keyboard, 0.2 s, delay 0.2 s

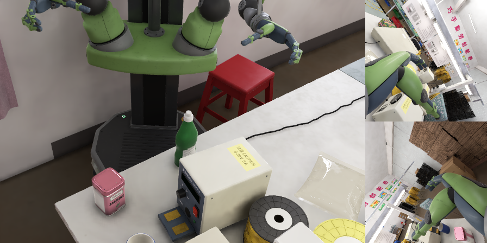R -280 527 995, 64 1 -77, -77 2 -64, 118, tips 15 -28 141, 23 110 144, 6 110 144. L 269 602 1002, -37 2 -93, -93 -9 36, 118, tips 15 27 141, 23 -110 144, 6 -110 144. Camera 1795, 4 66 75, 100 -5 0

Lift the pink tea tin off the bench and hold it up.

R> d1 f18 s4 i1 e1 j1 L> a11 f5 s7 e3 l1
